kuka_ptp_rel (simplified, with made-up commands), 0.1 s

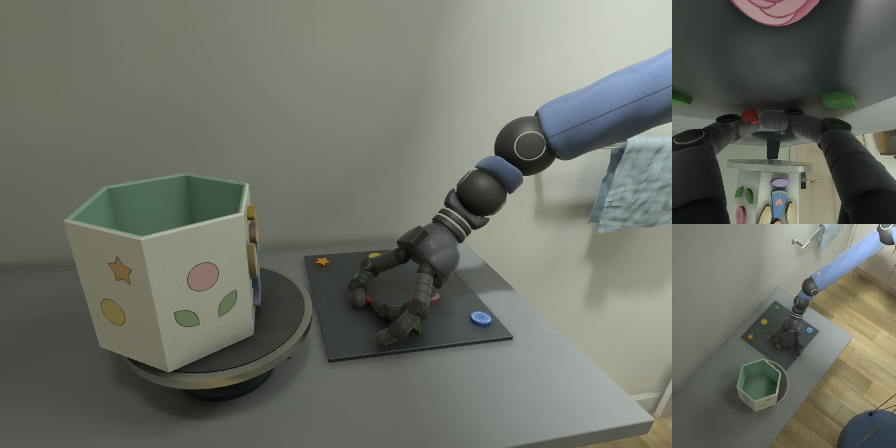R joints 71 54 -107 94 -25 21 -44, 734 -195 22, 7 74 -67, -100 9 0, 39, tips 0 -41 167, 15 -17 149, -15 59 178. Torso joints 823. Camera 346 129 408, 76 -50 -42, -54 -84 2

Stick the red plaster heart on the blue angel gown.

GRIP(37.1)
SET_thumb({thumb_x 0.0, thumb_y 2.0, thumb_z 1.0})
